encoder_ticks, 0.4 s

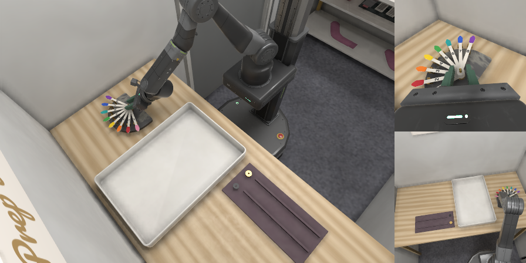R joints 17 48 84 85 -25 115, 634 -281 891, 54 -61 -58, -75 -67 0, 28. Torso joints 441. Base. Camera 834 492 1864, -29 -39 -87, -73 68 -7
2242,2590,3009,3010,1763,3361,28,441,0,0,2048

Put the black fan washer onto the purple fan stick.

2217,2500,3038,3174,1759,3185,33,441,0,0,2048
